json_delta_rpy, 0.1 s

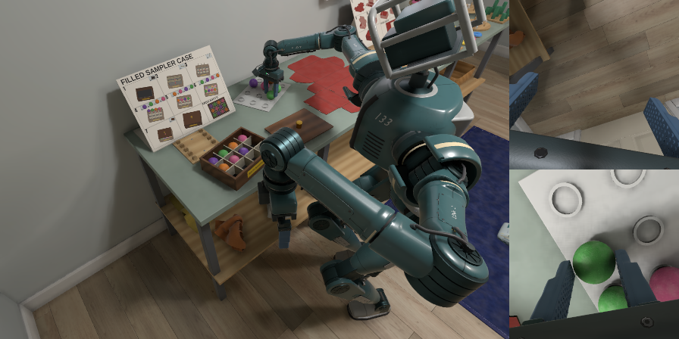R 330 -613 41, 0 -1 -100, 72 -69 0, 43. L 408 274 268, 0 0 -100, 0 100 0, 110. Base. Camera 473 682 842, -2 -70 -71, -100 7 -4

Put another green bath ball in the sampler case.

{"right": {"grip": 0.34}}
